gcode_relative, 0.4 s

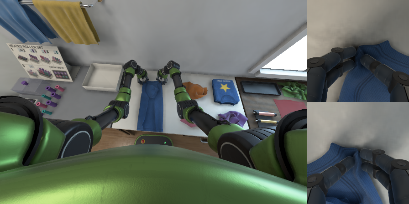R 656 -46 799, 0 0 -100, -26 -96 0, 8, tips 0 -13 145, 12 12 147, -12 12 147. L 646 125 799, 0 0 -100, 25 -97 0, 7, tips 0 13 145, 12 -12 147, -12 -12 147. Base. Head 3 66. Camera 94 3 1600, 41 2 -91, 5 -100 0

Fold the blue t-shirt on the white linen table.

T1 G91 G1 X0.7 Y1.4 Z0.0 A0.0 B0.0 C0.0 S0.0
T1 M100 (thumb) 0.0 6.5 -0.4
T1 M100 (index) 0.0 -5.8 -0.2
T1 M100 (middle) 0.0 -6.5 0.0
T2 G91 G1 X0.7 Y-1.6 Z0.3 A0.0 B0.0 C0.0 S0.0
T2 M100 (thumb) 0.0 -5.9 -0.2
T2 M100 (index) 0.0 5.7 0.1
T2 M100 (middle) 0.0 6.4 0.3
